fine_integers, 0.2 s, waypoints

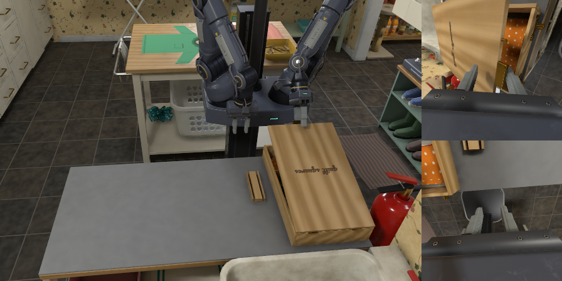R 321 -116 133, 0 0 -100, 2 -100 0, 34. L 360 104 178, 58 1 -81, -81 -1 -58, 53. Base. Camera 1399 -353 946, -78 9 -62, 10 99 2
32107,-11584,13253,-31390,-281,16,3381,35962,10421,17766,-18793,18485,-5962,5257,0,0,0

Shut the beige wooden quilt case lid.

32104,-11578,13249,-31386,-281,22,3381,35261,10408,14291,-18997,18685,-5683,5239,1,4,0
